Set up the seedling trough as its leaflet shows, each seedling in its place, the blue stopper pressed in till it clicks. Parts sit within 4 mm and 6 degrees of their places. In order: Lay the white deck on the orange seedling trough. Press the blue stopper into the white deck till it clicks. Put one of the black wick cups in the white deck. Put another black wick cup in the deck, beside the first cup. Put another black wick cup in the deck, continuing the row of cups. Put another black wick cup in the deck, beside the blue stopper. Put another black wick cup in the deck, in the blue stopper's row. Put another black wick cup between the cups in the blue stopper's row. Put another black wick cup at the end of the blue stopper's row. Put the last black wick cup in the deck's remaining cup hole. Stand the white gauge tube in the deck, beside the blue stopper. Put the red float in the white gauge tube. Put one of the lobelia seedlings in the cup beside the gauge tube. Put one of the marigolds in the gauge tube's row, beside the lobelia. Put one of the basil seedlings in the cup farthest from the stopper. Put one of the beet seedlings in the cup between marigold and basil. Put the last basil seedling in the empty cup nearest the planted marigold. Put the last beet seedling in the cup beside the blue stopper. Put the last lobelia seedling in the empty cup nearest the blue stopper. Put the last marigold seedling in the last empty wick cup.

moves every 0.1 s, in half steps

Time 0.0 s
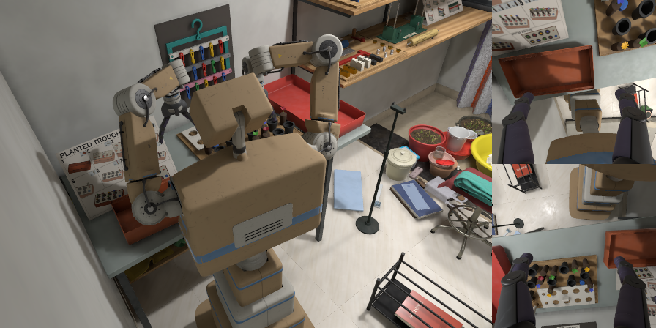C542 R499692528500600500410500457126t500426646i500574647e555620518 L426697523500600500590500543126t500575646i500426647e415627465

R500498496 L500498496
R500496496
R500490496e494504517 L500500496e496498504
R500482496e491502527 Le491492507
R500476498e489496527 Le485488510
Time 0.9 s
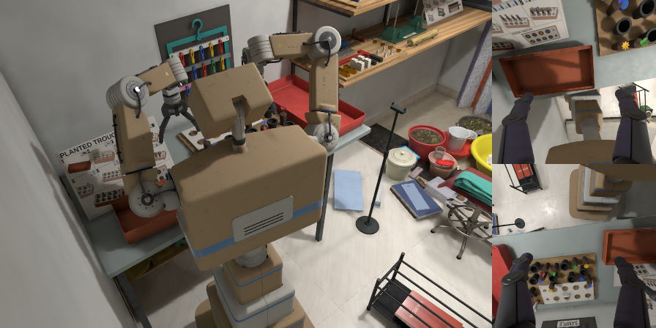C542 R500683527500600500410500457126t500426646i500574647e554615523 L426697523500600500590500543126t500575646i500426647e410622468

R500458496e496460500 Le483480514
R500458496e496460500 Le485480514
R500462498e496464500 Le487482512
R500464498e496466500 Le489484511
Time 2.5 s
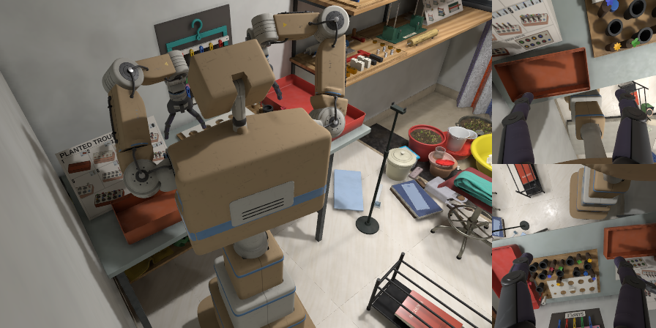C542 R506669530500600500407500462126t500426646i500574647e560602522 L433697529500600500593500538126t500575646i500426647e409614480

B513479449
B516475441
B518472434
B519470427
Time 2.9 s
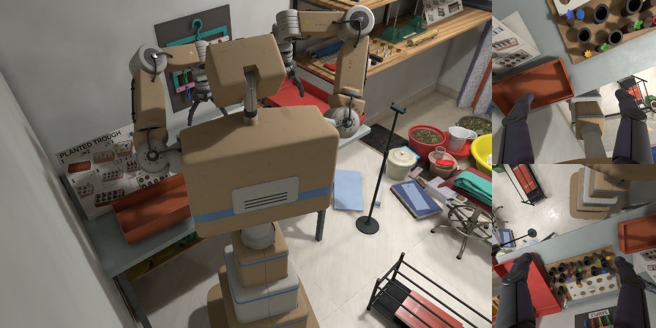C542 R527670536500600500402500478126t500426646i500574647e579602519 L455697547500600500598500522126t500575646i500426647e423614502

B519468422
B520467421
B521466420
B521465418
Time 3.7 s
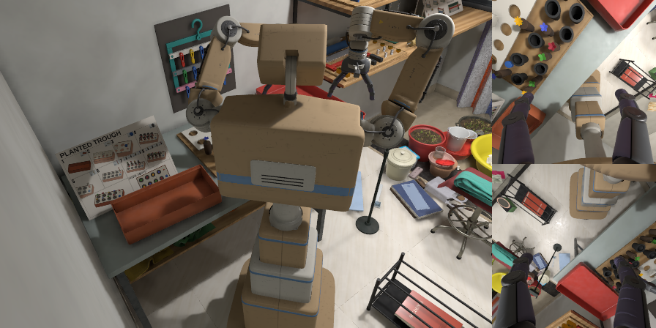C542 R588670532500600500403500525126t500426646i500574647e626601493 L529697575500600500597500475126t500575646i500426647e479614549

B516474437
B514477445
B512481454
B510484462
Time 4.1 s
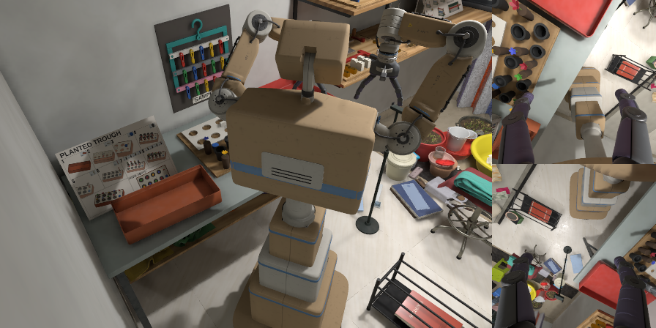C542 R608670524500600500408500540126t500426646i500574647e639601479 L557697576499600500591500460126t500575646i500426647e503614559

B508489472
B505494484
hold
hold
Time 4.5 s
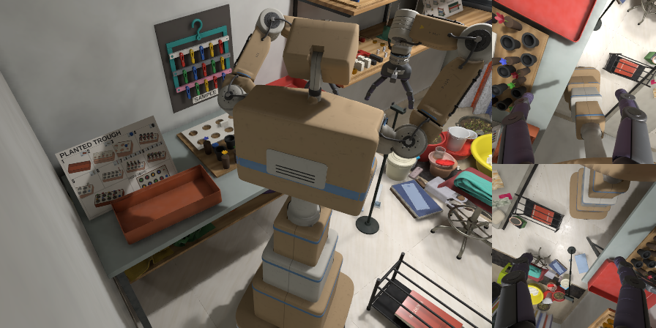C542 R615670521500600500411500546126t500426646i500574647e643601474 L566697576500600500589500454126t500575646i500426647e512614562

hold
hold
hold
hold
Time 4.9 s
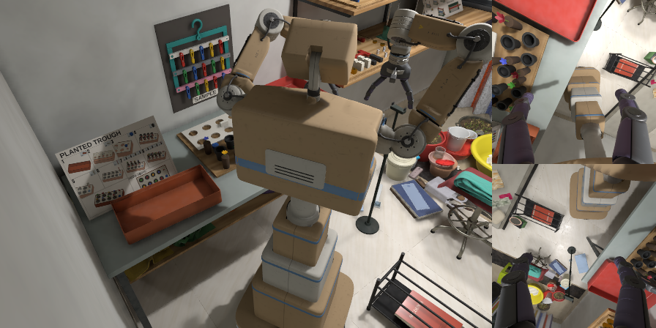C542 R614670521500600500411500545126t500426646i500574647e643602474 L566697576500600500589500455126t500575646i500426647e512614561

hold
hold
L488500503500498500500t500493500i500507500
R500498498e496496496 L477504511502494500500t500488500i500512500
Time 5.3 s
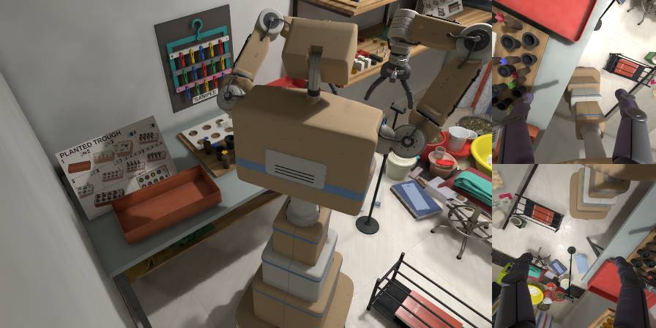C542 R614670521500600500411500545126t500426646i500574647e643602474 L565697576500600500589500455126t500573646i500428647e512614562

R502498498e495492493 L456512523504488498500t500489500i500511500
R502498496e495494491 L437518531506484497500t500491500i500511500
R502496496e497494490 L422524541506480497500t500493500i500511500
R503498494e497496490 L413528548508478497500i500511500
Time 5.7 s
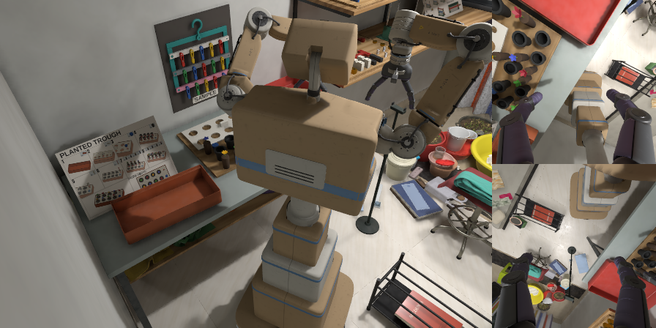C542 R615670520500600500411500545126t500426646i500574647e642600472 L556700582501600503593500463103t500560646i500441647e500615568

R505498493e499494490 L409528551508476497500t500495500i500511500
R507498493e499496490 L411528548508476499500t500494500i500511500
R509496491e499496490 L409528551508474499500t500493500i500511500
R511498491e499496488 L409530551508474499500t500492500i500510500
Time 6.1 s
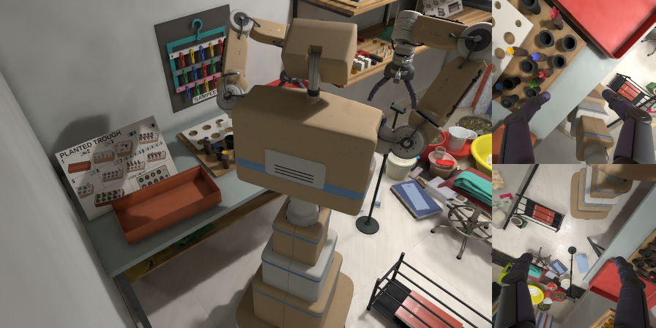C542 R617670519500600500411500545126t500426646i500574647e642599469 L537707593502600509598500481082t500553646i500454647e484618574

R511498491e499494488 L411528550510476499500t500492500i500505500
R513498490e499496488 L409528551510476501500t500492500i500504500e434536518
R513498490 L411526548508474501500t500492500e437540515
R515498490 L411528550508474501500t500501500i500506499
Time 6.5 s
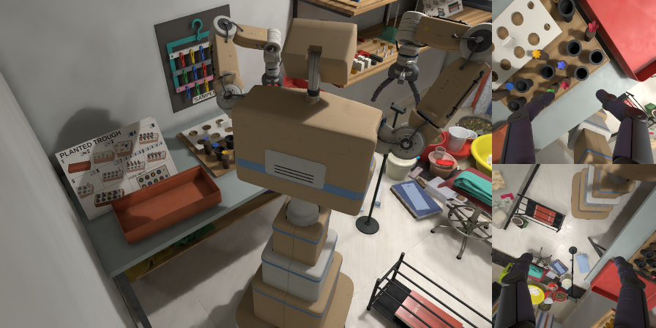C542 R620670518500600500411500545126t500426646i500574647e643598466 L518714604501599515600500499065t500543646i500461647e468625578

R513498490 L413528550510476501500t500488498i500523495
R515498488 L413528548510476503500t500495499i500506499
R515498488 L415526548508476503500t500497500i500494501e454538501
R515498490 L411528550508474503500
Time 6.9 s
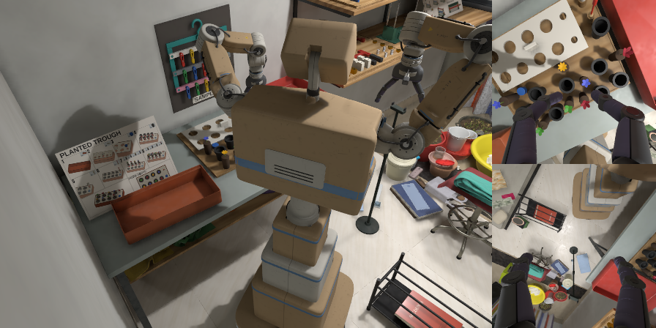C542 R623670516500600500411500545126t500426646i500574647e644599464 L497721617496598520598500519048t500536646i500471646e457632578

R513498490 L411528550510474503500
R511498491 L413528550510476503500e466542500
R511498491 L413528550510476503500e470542499
R511498491 L413528550511476505500e478542500
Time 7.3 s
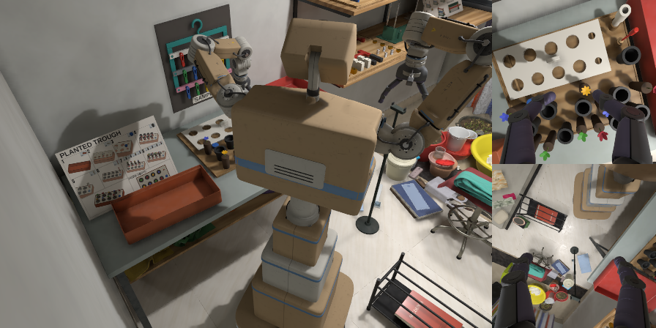C542 R626670515500600500411500545126t500426646i500574647e645599462 L477728628490596525593500537058t500538646i500463647e448641577

R511498491 L415526550509476505500e488538503
R509498493 L421526549508476503500e493540505
R507498493 L430524542508478503500
R505498493 L449520530506484503500
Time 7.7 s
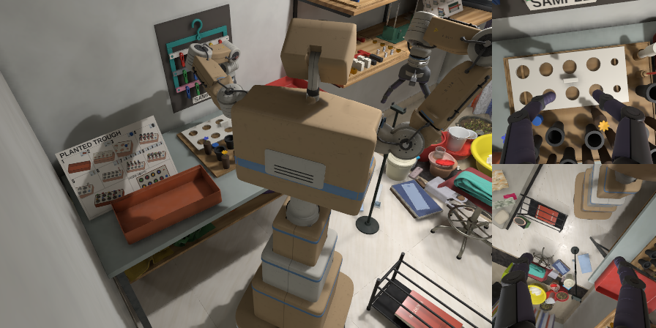C542 R627669514500600500411500545126t500426646i500574647e646599461 L462734638484595527586500551058t500538646i500463647e445648577

R505498493 L468514518504492504500e505522506
L487510508504496502500
L496508500
hold
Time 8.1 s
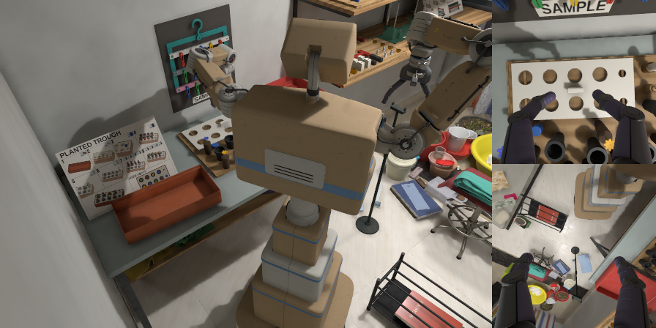C542 R628669514500600500411500545126t500426646i500574647e647599460 L455738642481594528582500557058t500538646i500463647e445652578

L502498496
hold
hold
L502496498
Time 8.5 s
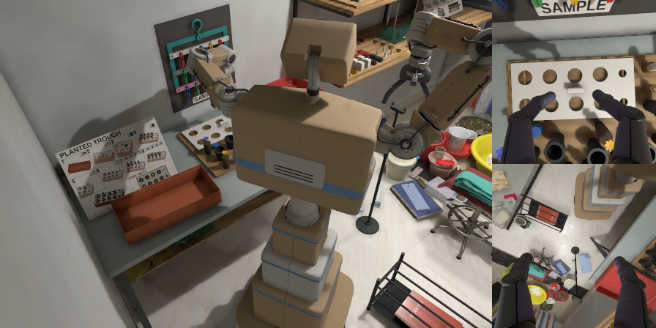C542 R628669514500600500411500545126t500426646i500574647e646599461 L455738641481594528582500557058t500538646i500463647e445652578

hold
hold
R502498496 L502494496
R503498494 L503492494
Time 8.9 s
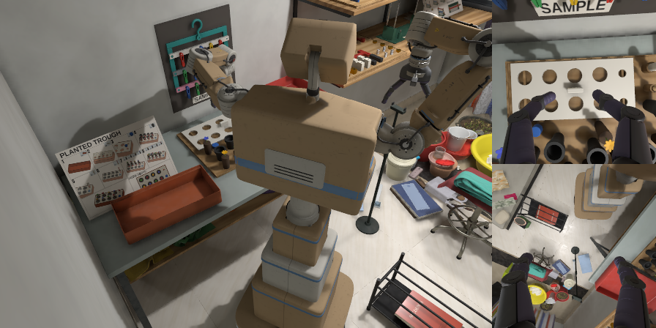C542 R628669514500600500411500545126t500426646i500574647e646599461 L455738642481594528582500557058t500538646i500463647e445652578

hold
R501498494
hold
hold
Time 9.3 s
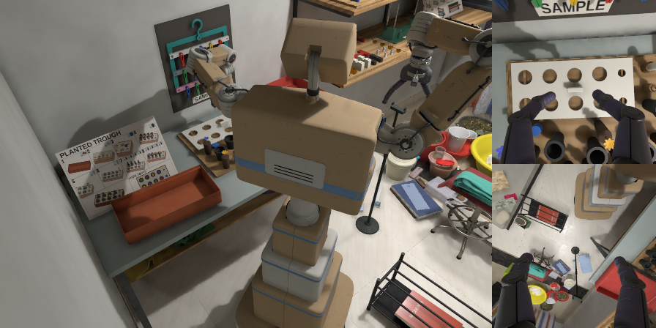C542 R628669513500600500411500545126t500426646i500574647e647599460 L455738641481594528582500557058t500538646i500463647e445652578

L502518496
L504542496
L504558498500498500500
L502566498
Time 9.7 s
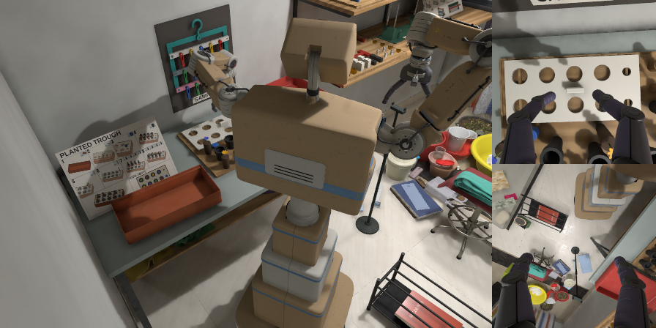C542 R628669513500600500411500545126t500426646i500574647e647599460 L456746641480594528582500557058t500538646i500463647e447655579

L502572496
L502572496
L500562496
L500550496t500495500i500505500
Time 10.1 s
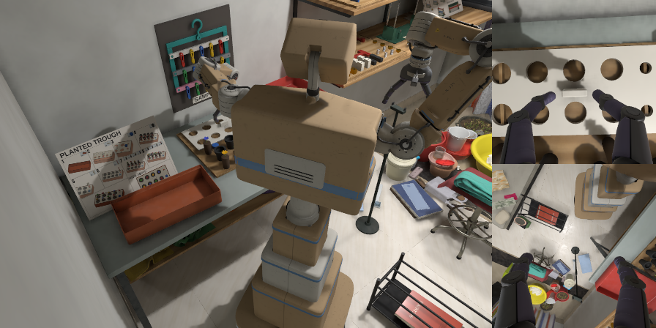C542 R628669513500600500411500545126t500426646i500574647e647599460 L456760641480594527582500557059t500538646i500463647e451664581

L502534496
L502520498t500495500i500505500
L500508498t500495500i500505500
Lt500495500i500505500
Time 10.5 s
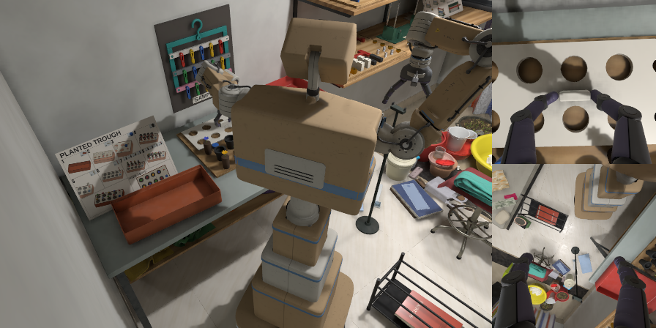C542 R628669513500600500411500545126t500426646i500574647e647599460 L456767641480594528582500557049t500533646i500467647e453668581

Lt500500499i500505500
Lt500499500i500502500
Lt500484496i500521494
Lt500469489i500539482
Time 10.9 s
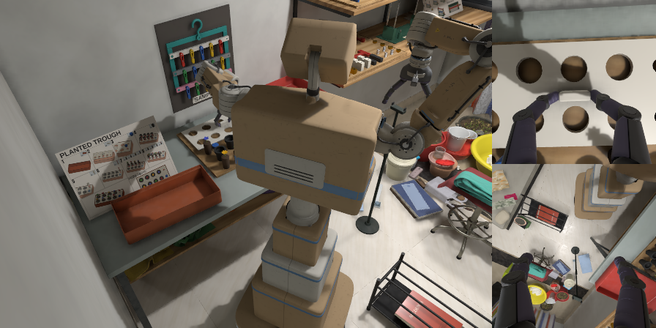C542 R628669513500600500411500545126t500426646i500574647e647599460 L456767641480594528582500557045t500532646i500470647e453668581

L502490498t500461482i500550471
L502482496i500550471
L502460498t500462482i500551470
L502434498t500463483
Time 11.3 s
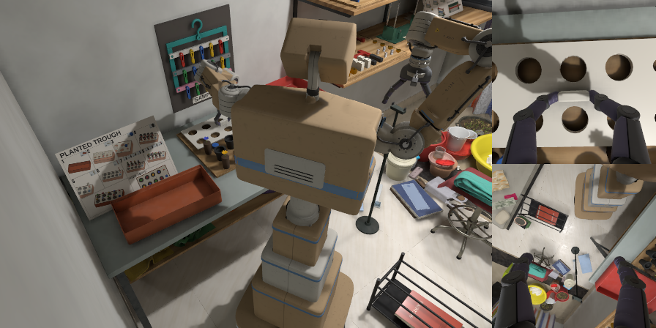C542 R628669513500600500411500545126t500426646i500574647e647599460 L456764641480594528582500557041t500528645i500471646e452666581

L502412496
L502404496
L502414498
L502434498
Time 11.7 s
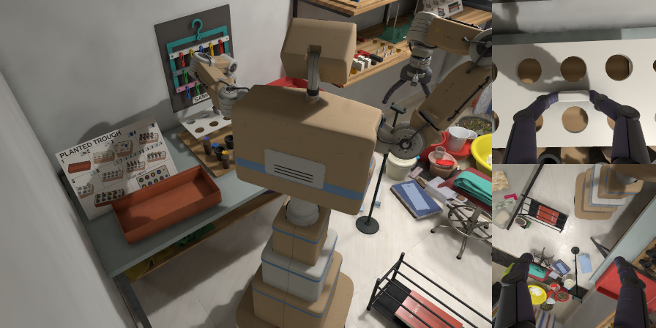C542 R628669513500600500411500545126t500426646i500574647e647599460 L456749641481594528582500557041t500528645i500471646e446656579

L500448496500500502500
L500458496
L502472496
L502486498
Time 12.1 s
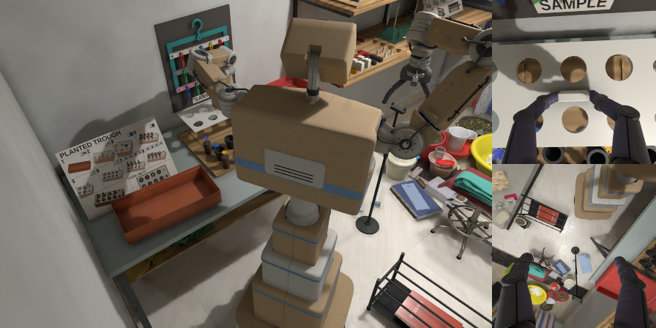C542 R628669513500600500411500545126t500426646i500574647e647599460 L456739641480594528582500557041t500528645i500471646e445653578

L502492498
hold
hold
B502498504
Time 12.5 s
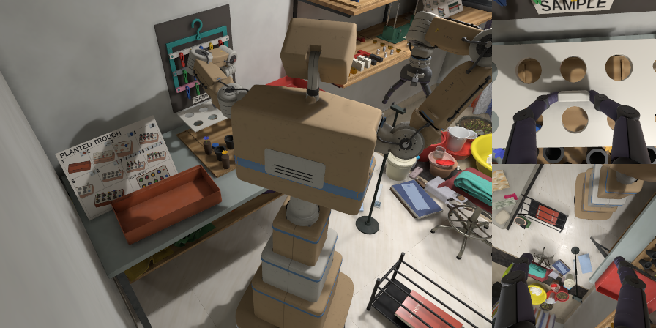C542 R628669513500600500411500545126t500426646i500574647e647599460 L456739641480594528582500557041t500528645i500471646e445653578

B509494518
B518488535
B525483550
B530480559
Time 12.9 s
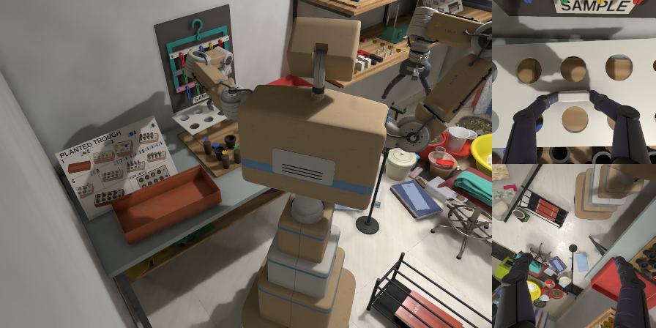C542 R631669526500600500407500537126t500426646i500574647e655600475 L448739636477594526576500565041t500528645i500471646e444653573

B531479561
B529481556
B523485545
B514490529
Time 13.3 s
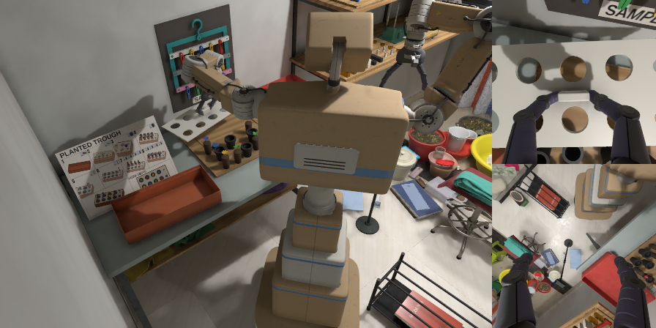C542 R635670545500600500403500523126t500426646i500574647e666599500 L437739628474594523566500575041t500528645i500471646e441653563

hold
hold
hold
hold
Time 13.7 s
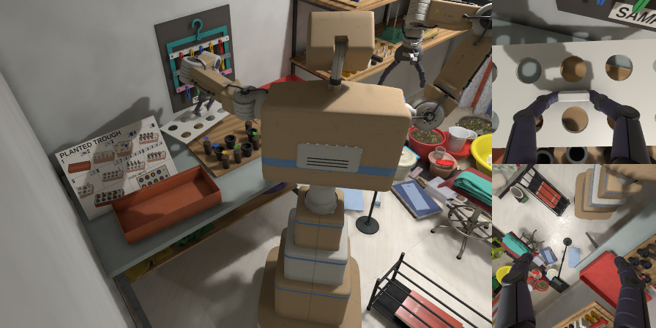C542 R634669549500600500402500519126t500426646i500574647e667599503 L434739625473594522563500577041t500528645i500471646e441653562

hold
hold
hold
hold
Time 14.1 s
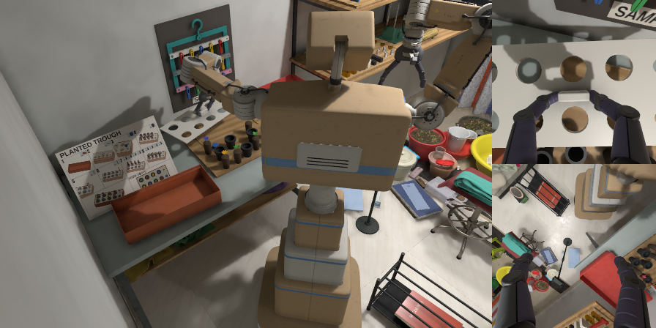C542 R635669550500600500402500519126t500426646i500574647e667599503 L434739626473594522563500577041t500528645i500471646e441653562

R502498496 L502486496
L504472498
L504450498
L502426498
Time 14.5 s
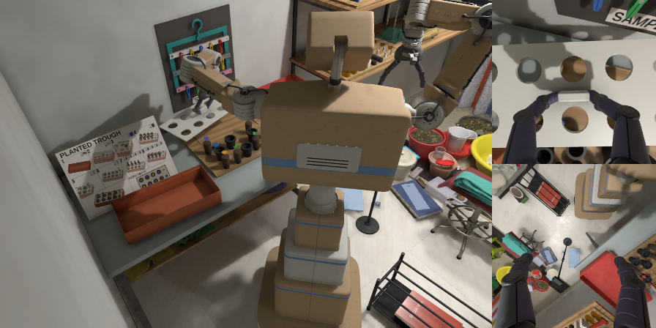C542 R635669550500600500402500519126t500426646i500574647e667599503 L434734626473594522563500577041t500528645i500471646e441651561

L502408496
L502396496e510452499
L504392496e516442498
L505394493e520436496
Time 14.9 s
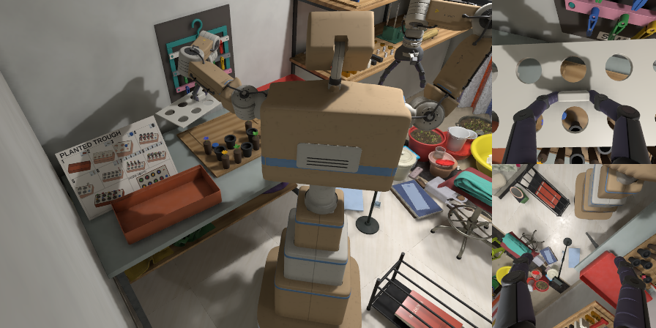C542 R635669549500600500402500519126t500426646i500574647e667599503 L434714626473594522564500577041t500528645i500471646e441641560

L516422468e504444479
L529456440e486454461
L535480422e479464456
L537492421e481472460
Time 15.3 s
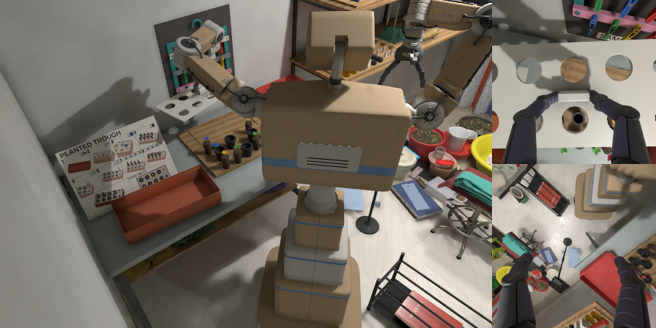C542 R635669549500600500402500519126t500426646i500574647e667599503 L439704616473594523564500577041t500528645i500471646e439631552

L533496432e486480469
L525496451e494484479
L518498464e498486486
L515498472e499490492
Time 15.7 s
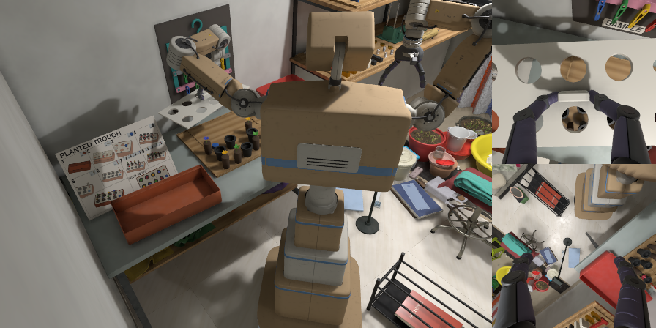C542 R635669549500600500402500519126t500426646i500574647e667599503 L444704606473594523563500577041t500528645i500471646e436628546

Le500494496
L503494492
hold
hold
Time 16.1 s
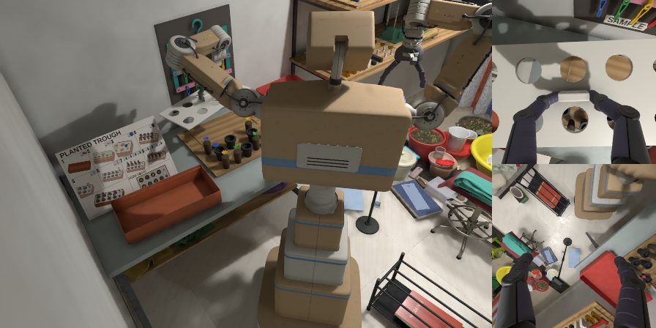C542 R635669550500600500402500519126t500426646i500574647e667599503 L445704603473594522563500577041t500528645i500471646e436628545

B500500501
B496504507
B488510519
B478517532
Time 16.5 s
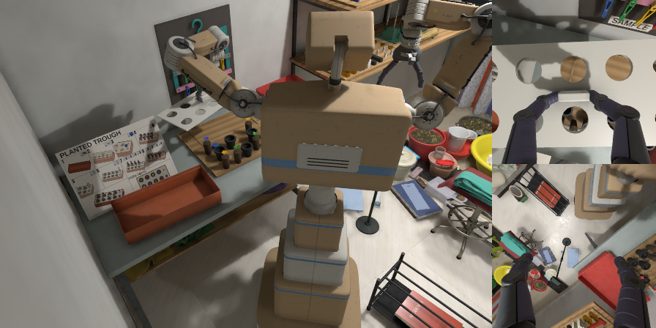C542 R632670550500600499401500517126t500426646i500574647e664599504 L441704599472594521561501579041t500528645i500471646e432628540

B471522543
L495496493 B464527554
B459530561
B455533565
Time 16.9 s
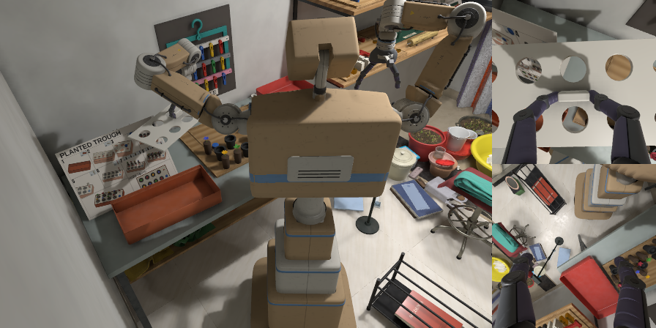C542 R612669548500600500400500504126t500426646i500574647e648599507 L416704572470594518551500586041t500528645i500471646e413628508

B455533566
B458531562
B461529557
B468524547
